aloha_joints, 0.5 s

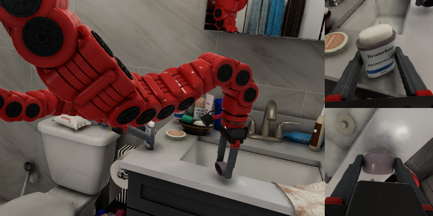R joints 61 14 -24 17 -34 -39 15, 544 -447 924, 3 5 -100, -83 -55 -5, 54. L joints -14 11 2 14 70 -21 100, 636 -178 928, 28 -88 -37, -95 -30 0, 53. Torso joints 792. Camera -230 -531 1314, 90 33 -29, 37 -93 8
[-0.237, 0.183, 0.036, 0.249, 1.214, -0.365, 1.749, 0.66, 1.063, 0.245, -0.416, 0.301, -0.594, -0.679, 0.254, 0.68, 0.792]

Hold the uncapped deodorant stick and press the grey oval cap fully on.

[-0.238, 0.184, 0.034, 0.248, 1.209, -0.364, 1.746, 0.53, 0.759, 0.094, -0.528, 0.492, -0.983, -0.551, -0.193, 0.56, 0.792]
